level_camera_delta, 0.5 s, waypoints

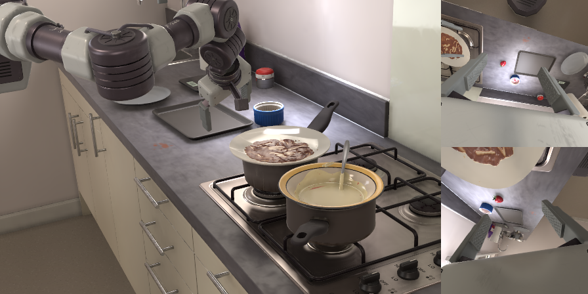R -16 473 1363, -1 80 60, -79 36 -50, 104. L -173 237 1557, 0 100 0, -40 0 92, 104. Camera 657, -2 38 92, 100 6 0

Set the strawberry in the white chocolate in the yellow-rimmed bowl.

R502478583493456467500 L499500500500500500500
